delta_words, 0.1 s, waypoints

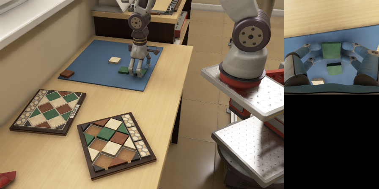R -11 658 1074, 0 100 0, -37 0 -93, 48, tips 18 -32 131, 18 32 131, -18 32 131, -18 -32 131. Base. Camera 670, 0 59 81, 100 0 0

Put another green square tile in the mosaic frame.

R right 0 close 8t500504500i500495500m500495500r500505500 B500500500
